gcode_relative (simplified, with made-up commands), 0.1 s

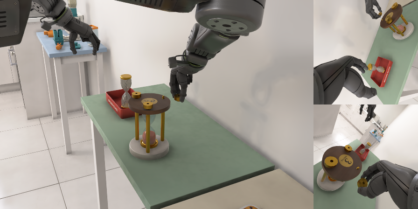R 499 -159 179, 0 -1 -100, 40 91 0, 19, tips 13 21 105, 20 53 106, 5 53 105, -9 35 47, -18 35 43. L 437 208 244, 20 24 -95, -77 64 0, 50, tips 13 -7 105, 20 -71 106, 5 -70 105, -8 -34 56, -18 -32 50. Base. Camera -127 -685 533, 65 63 -42, 70 -71 1

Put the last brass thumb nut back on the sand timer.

T1 G91 G1 X-1.3 Y4.3 Z3.5 A0.2 B0.0 C3.9 S4.2
T1 M100 (ring) 0.2 0.8 -0.9
T2 G91 G1 X0.0 Y0.0 Z0.0 A0.0 B0.0 C0.0 S50.5
